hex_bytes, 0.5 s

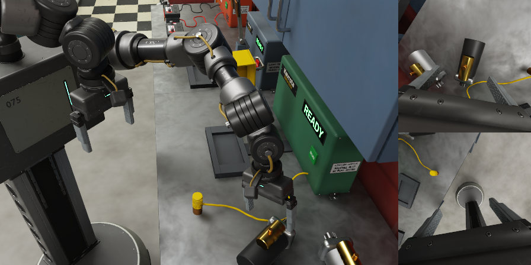R -196 475 563, 0 100 0, -61 0 -79, 110. L 176 686 498, 15 97 -21, -69 25 68, 110. Camera 854, 0 65 76, 100 0 0

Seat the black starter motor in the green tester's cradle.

8008008008008008000008067E18337F67F9807000
